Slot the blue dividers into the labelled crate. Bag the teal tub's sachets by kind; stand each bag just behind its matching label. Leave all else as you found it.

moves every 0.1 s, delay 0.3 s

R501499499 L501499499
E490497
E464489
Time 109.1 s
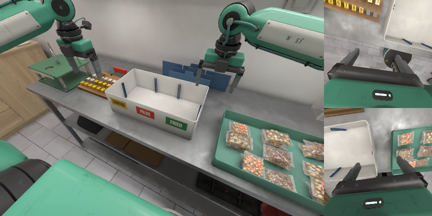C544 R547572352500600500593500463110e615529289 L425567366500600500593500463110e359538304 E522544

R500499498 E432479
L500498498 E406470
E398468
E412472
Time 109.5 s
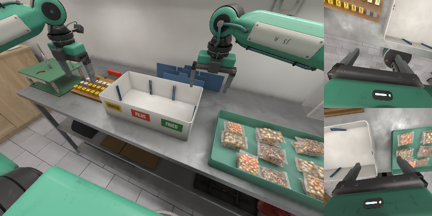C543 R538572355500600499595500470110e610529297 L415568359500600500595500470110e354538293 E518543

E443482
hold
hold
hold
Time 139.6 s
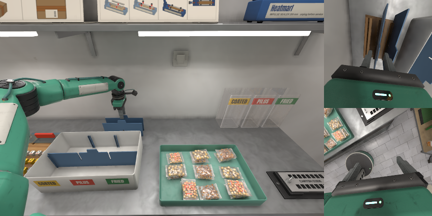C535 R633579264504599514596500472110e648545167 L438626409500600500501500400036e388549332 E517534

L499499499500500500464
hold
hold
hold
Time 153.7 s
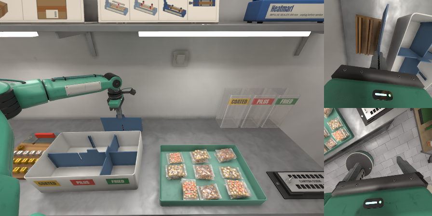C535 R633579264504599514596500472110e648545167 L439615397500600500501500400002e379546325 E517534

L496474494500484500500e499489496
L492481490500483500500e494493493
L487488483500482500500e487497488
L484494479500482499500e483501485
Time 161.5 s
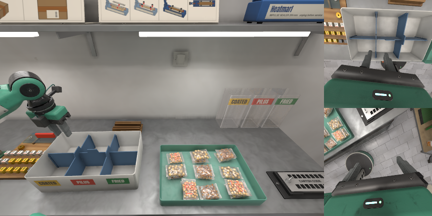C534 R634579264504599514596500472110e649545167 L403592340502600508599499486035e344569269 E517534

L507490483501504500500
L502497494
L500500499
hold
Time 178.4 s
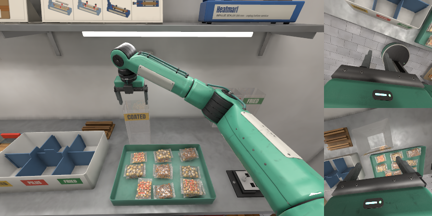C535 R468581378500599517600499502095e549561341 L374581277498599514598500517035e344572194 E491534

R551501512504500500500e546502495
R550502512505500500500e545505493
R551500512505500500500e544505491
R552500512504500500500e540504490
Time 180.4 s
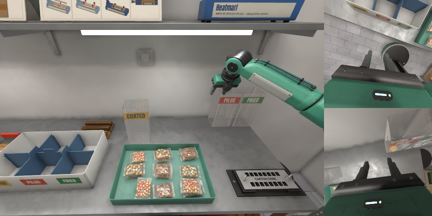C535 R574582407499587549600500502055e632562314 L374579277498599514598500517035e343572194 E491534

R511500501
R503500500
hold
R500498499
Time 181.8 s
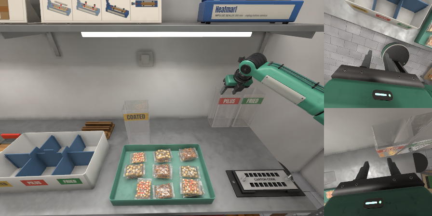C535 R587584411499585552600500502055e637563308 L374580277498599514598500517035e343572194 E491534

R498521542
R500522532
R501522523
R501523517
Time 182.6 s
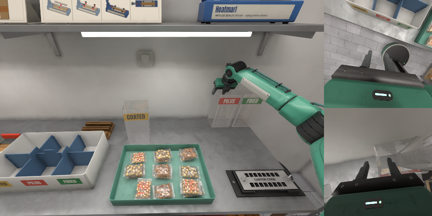C535 R586599436499585552600500502055e622568322 L374580277498599514598500517035e343572194 E491534

hold
hold
R500499499500500500460
R500499499500500500460
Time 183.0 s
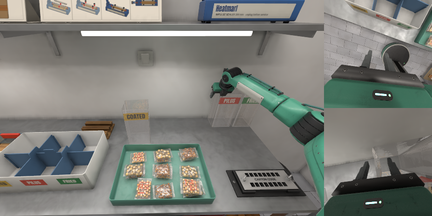C535 R586606440499585552600500502055e619570324 L374580276498599514598500517035e343572194 E491534

R500499499500500500460
R501499499500500500476
hold
hold
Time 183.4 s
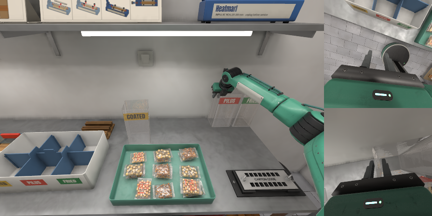C535 R586606440499585552600500502016e619570324 L374580277498599514598500517035e343572194 E491534

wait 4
R497492498500500508500
R495484497500500516500
R495480497500500519500
R495480497500500519500
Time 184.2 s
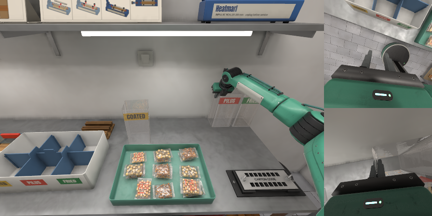C535 R586606440499585552600500502001e619570324 L374580277498599514598500517035e343572194 E491534

R494481496500500519500
R493480495500500518500
R490477490500500513500
R488474485500500508500
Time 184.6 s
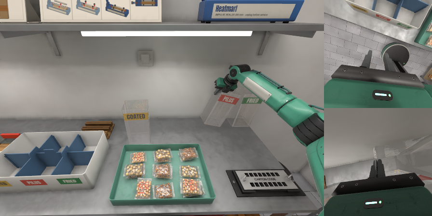C535 R583599439478583552597525502001e621571322 L374580277498599514598500517035e343572194 E491534

R485471480
R483471478e509489493
R484473478
R486476481
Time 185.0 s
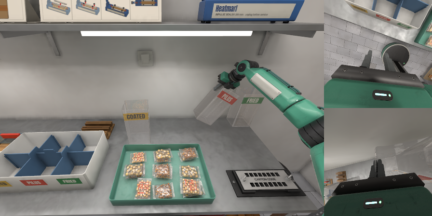C535 R579590435462577551590543501001e624571320 L374580277498599514598500517035e343572194 E491534

R492486488
hold
hold
hold
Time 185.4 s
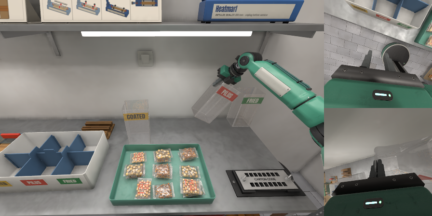C535 R572579427462577552590544502001e628567317 L374580277498599514598500517035e343572194 E491534

hold
hold
R490499488
R478500476
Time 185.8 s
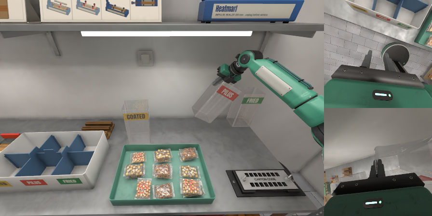C535 R572578426461577551590544502001e628567317 L374580277498599514598500517035e343572194 E491534

R470501466
R466502461
R463504460
R463507463e504501496
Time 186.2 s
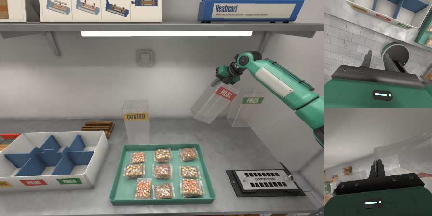C535 R567578421462577551590544502001e630568315 L374580277498599514598500517035e343572194 E491534

R466514470
R471521479
R477527488500499501500
R482530494
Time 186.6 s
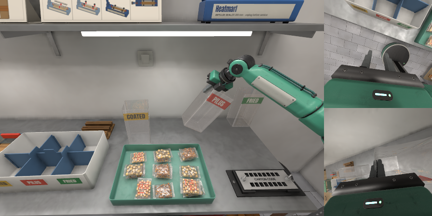C535 R552580405462577552590544501001e633569312 L374580277498599514598500517035e343572194 E491534

R486528497
R487524498500500499500
R483516499500500494500
R478508499500500489500
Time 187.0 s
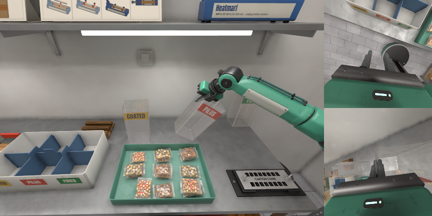C535 R542590399461577551590544502001e632573313 L374579277498599514598500517035e343572195 E491534

R473504499501500486500
R469505499501500485500e464492529
R467507499500500485500e460493529
R467509499500500485500e457494528
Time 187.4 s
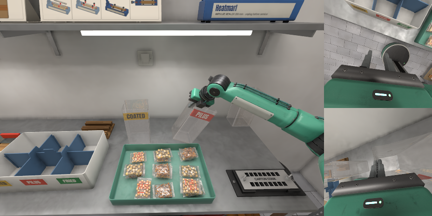C535 R534598399468579551593537502001e626575318 L374579277497599514598500517035e342572194 E491534

R471512498500500485500e460494524
R476509498501500487500
R485506499501500491500
R492504499500500495500
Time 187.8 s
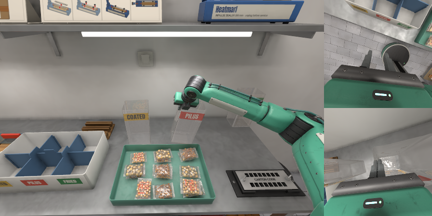C535 R520603398486584552599515503001e610573329 L374580277498599514598500517035e343572194 E491534

R498502499
R500500499500500500525
hold
R500499499500500500500
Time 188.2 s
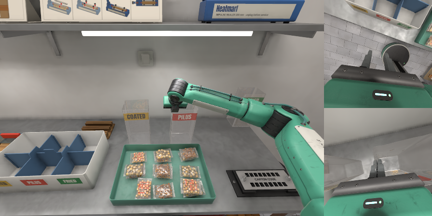C535 R513606398498585552600501502001e600571334 L374580277498599514598500517035e343572194 E491534

hold
R501499499
hold
hold
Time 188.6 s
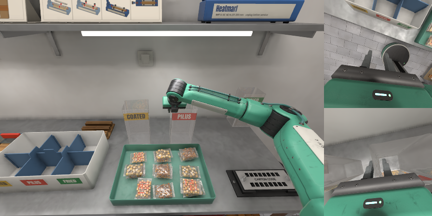C535 R512606398499585552600500502026e599571335 L374580277498599514598500517035e343572194 E491534

hold
hold
hold
R502500499
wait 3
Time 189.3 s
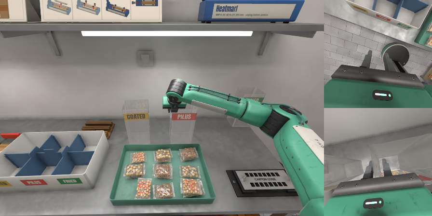C535 R512606398499585552600500502026e599571335 L374580277498599514598500517035e343572194 E491534

R501486494496500500500
R502474488492500500500
R504469485491500500500
R507471484490500500500
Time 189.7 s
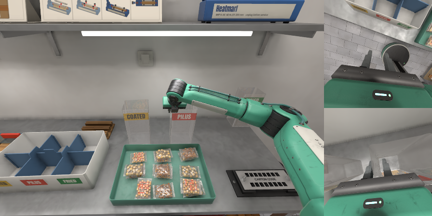C535 R513606398499586552600500502026e599571335 L374580277498599514598500517035e343572194 E491534

R511471482489500500500
R516470479488500500540
R523472475487500500540
R528475473486500500540e517480492 Le500499502
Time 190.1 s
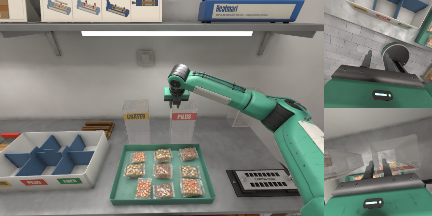C535 R514593392499592539600500503026e599566335 L374580277498599514598500517035e343572194 E491534

R528481475488501500540e519474490
R523486481491501499532e515477491
R513493489e508489495
R505497496498500500500
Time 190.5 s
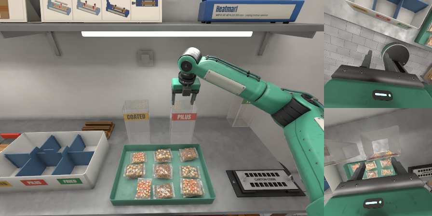C535 R524583382499598521600501503089e604560333 L374580277498599514598500517035e343573194 E491534

hold
hold
R516500505502500500460
R532500510504500500460
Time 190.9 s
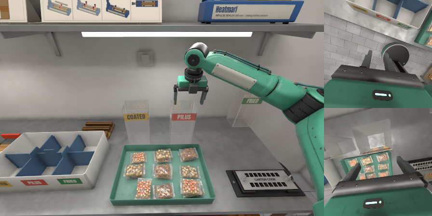C535 R528580378500599515600500502110e608554331 L374580277498599514598500517035e343573194 E491534

R545501514505500500460
R551501516506500500471
R554502517506500500500e531504477
R553502517507500500500e530503476
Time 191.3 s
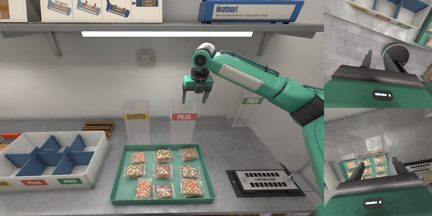C535 R537580381500598519600500502074e613555328 L374580277498599514598500517035e343573194 E491534

R552501517507500500500e527505477
R553501517507500500500e524505477
R553501517506500500500e522504478 Le499500501
R554501517506500500500e520504478
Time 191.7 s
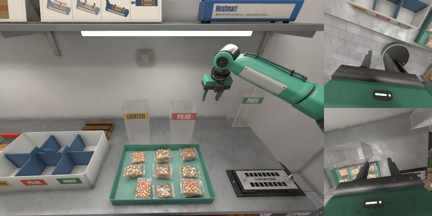C535 R559581389499596528600500502055e626556319 L374580277498599514598500517035e343573195 E491534

R552499517507500500500
R553502516507500500500
R552500517507500500500
R553501517507500500500
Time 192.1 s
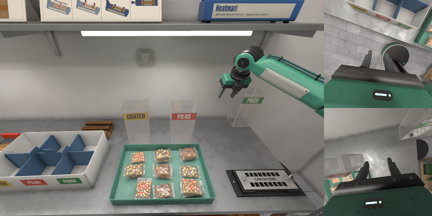C535 R581581398499593536600501503055e636557309 L374579277498599514598500517035e343572195 E491534

R552501517506500499500
R551501516506500499500e508501488
R545500514506500500500e506500491
R538500512505501500500e504500494
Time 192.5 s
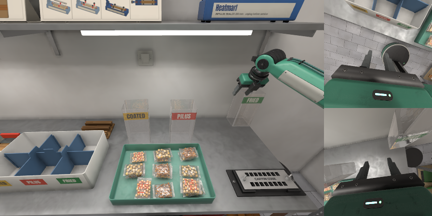C535 R604582406498589545600501503055e643560301 L374579277498599514598500517035e342572195 E491534

R523500507
R511499503
R503499500501500500500
hold
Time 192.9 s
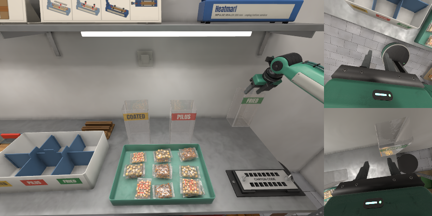C535 R621584412498586551600500502055e645561297 L374580277497599514598500517035e342573194 E491534

hold
hold
hold
hold
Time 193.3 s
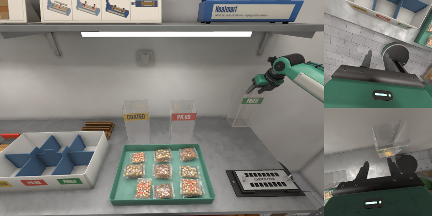C535 R623584413498585552600500502055e646561297 L374580277498599514598500517035e343573194 E491534

R499499499
R498499499
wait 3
R500504519
R500509538
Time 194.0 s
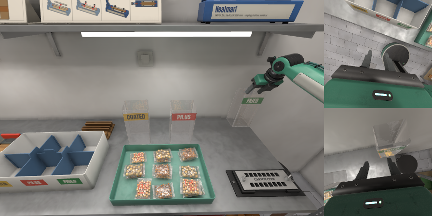C535 R622584413498585552600500502055e645561297 L374580277498599514598500517035e343573194 E491534

R498517546
R499520542500501499500
R500521532
R500521523
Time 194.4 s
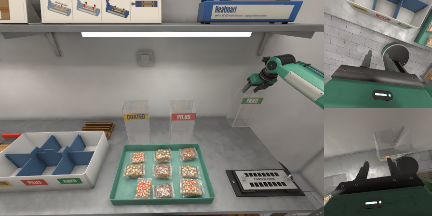C535 R622587423498585552600501502055e641562304 L374580277497599514598500517035e343573195 E491534

R501523516501501500500
R500524514
R500524512e488506509
R500521509
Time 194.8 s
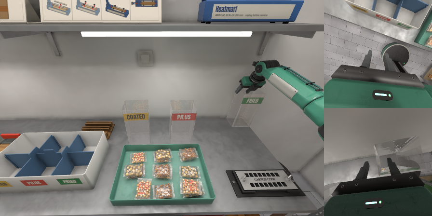C535 R622596436499586552600500502055e630564315 L374580277498599514598500517035e343573194 E491534

R501511504
hold
hold
R500499498500500500460
